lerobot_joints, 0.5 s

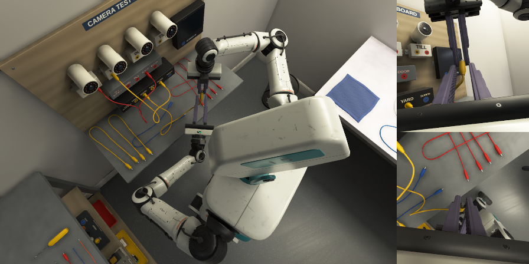R joints 98 56 -79 115 102 -104 -64, 395 -246 197, 0 0 -100, -83 -56 0, 12. L joints 57 7 -111 99 -79 -58 -52, 380 -222 173, 48 -79 38, -85 -52 -1, 28. Torso joints 343. Base. Camera 149 198 1038, 16 -30 -94, -82 -57 4
{"right_j1.pos": 98.0, "right_j2.pos": 56.3, "right_j3.pos": -78.6, "right_j4.pos": 114.9, "right_j5.pos": 102.0, "right_j6.pos": -104.5, "right_j7.pos": -63.5, "right_grip.pos": 9, "left_j1.pos": 56.8, "left_j2.pos": 7.5, "left_j3.pos": -110.9, "left_j4.pos": 98.6, "left_j5.pos": -78.7, "left_j6.pos": -58.0, "left_j7.pos": -52.5, "left_grip.pos": 22, "t1.pos": 343.1, "forward.pos": 0.0, "left.pos": 0.0, "turn_left.pos": 0.0}

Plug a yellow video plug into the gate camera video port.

{"right_j1.pos": 98.0, "right_j2.pos": 56.2, "right_j3.pos": -78.6, "right_j4.pos": 114.8, "right_j5.pos": 102.1, "right_j6.pos": -104.6, "right_j7.pos": -63.5, "right_grip.pos": 0, "left_j1.pos": 56.3, "left_j2.pos": 6.9, "left_j3.pos": -111.1, "left_j4.pos": 97.2, "left_j5.pos": -80.1, "left_j6.pos": -58.7, "left_j7.pos": -51.1, "left_grip.pos": 0, "t1.pos": 342.5, "forward.pos": 0.1, "left.pos": 0.0, "turn_left.pos": 0.0}
